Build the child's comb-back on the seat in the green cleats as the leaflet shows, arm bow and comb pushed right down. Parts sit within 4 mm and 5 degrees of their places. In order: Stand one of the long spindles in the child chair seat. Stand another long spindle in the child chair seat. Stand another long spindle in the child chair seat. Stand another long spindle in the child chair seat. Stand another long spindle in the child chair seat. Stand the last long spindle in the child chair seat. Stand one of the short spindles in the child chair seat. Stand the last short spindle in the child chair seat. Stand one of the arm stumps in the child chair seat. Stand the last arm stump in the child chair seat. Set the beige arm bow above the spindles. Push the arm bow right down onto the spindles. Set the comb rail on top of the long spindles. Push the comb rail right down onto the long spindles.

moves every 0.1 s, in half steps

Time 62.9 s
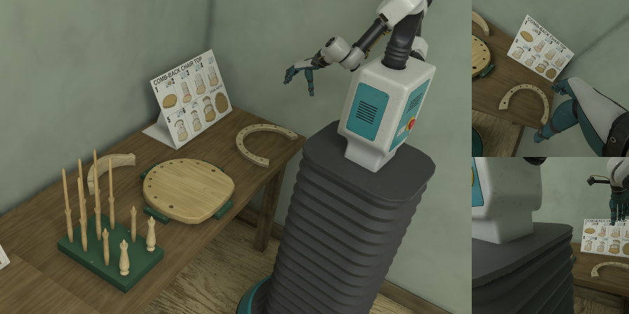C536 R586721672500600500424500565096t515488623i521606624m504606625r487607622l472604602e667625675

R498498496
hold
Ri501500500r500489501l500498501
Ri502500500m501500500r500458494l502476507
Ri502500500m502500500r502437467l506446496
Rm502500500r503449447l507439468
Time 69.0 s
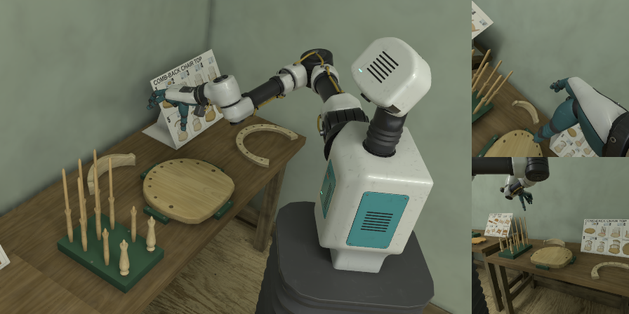C536 R471701570469592522414462535096t515488623i523606624m506606625r490540566l479539560e578660589

R502506577501524504500
R504516568500524500500
R505526559497522497500e503604474
R506534547495518495500e495620465
R504544532492516492500
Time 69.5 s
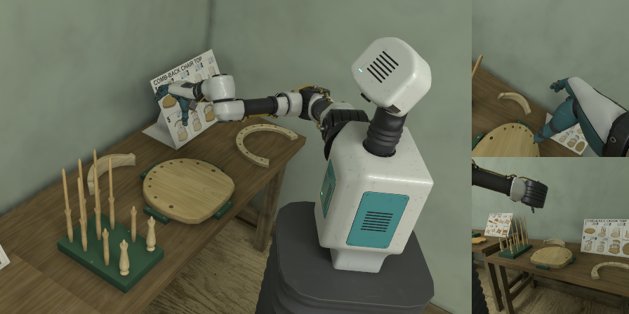C536 R473708586475594524421465551096t515488623i523606624m506606625r490540566l479539560e581687584

R502546521492514490500
R498552508489510489500
R495554496489506489500
R494552486487504486500
R492552477487502486500
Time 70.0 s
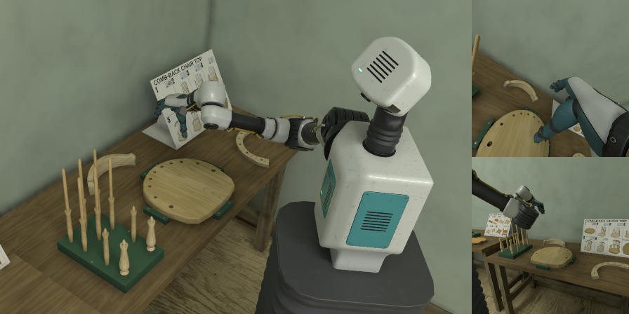C536 R472722587487598516422480559096t515488623i523606624m506606625r490540566l479539560e574709571

R488546470487498488500
R487542465489496489500
R486536461489494489500
R488532461489494489500
R487524463490494491500
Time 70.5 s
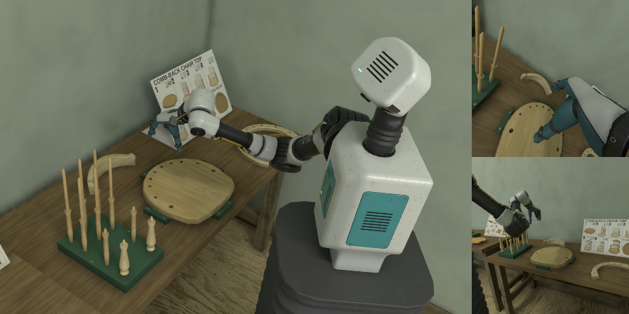C536 R469732578496600505418494557096t515488623i523606624m506606625r490540566l479539560e565720559

R488520468491494494500
R491514471493496494500
R494508478495496496500
R497504482
hold
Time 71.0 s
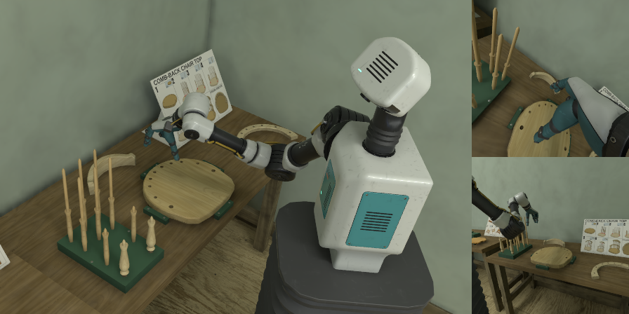C536 R467736572500600500416500555096t515488623i523606624m506606625r490540566l479539560e560723552

hold
hold
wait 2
R501494496
hold
R501494496
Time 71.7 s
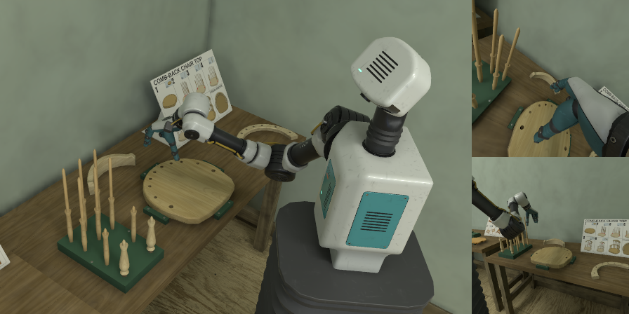C536 R467736572500600500416500555096t515488623i523606624m506606625r490540566l479539560e560723552

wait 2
R501500498
R501512498501500498500e501514504
R503530497e500532506
R503548497e502548507
R501554498e506550508
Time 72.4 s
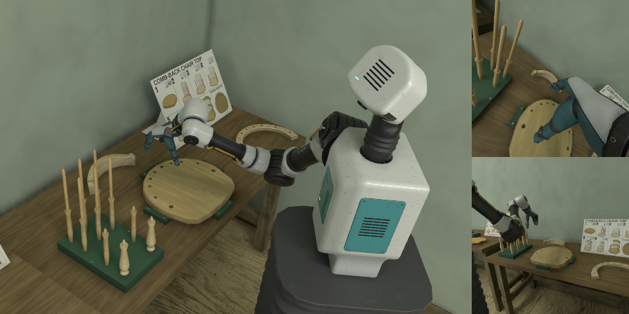C536 R468742571501600500416500555096t515488623i523606624m506606625r490540566l479539560e560729552

R499552498e504546507
R501544498e504542509
R501536498e503540511
R501530498e502538515
R501520496e500532516
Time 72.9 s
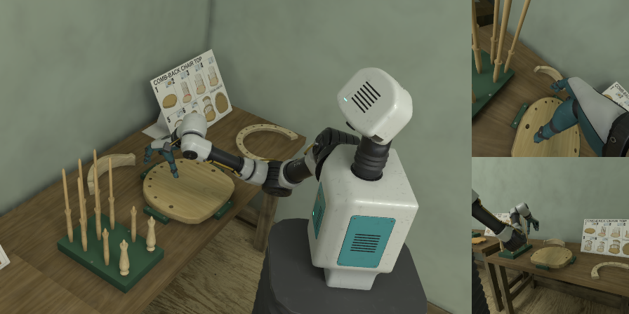C536 R468754572500600500416500555096t515488623i523606624m506606625r490540566l479539560e560741553

hold
R501494498
hold
R502498499500500500500
hold
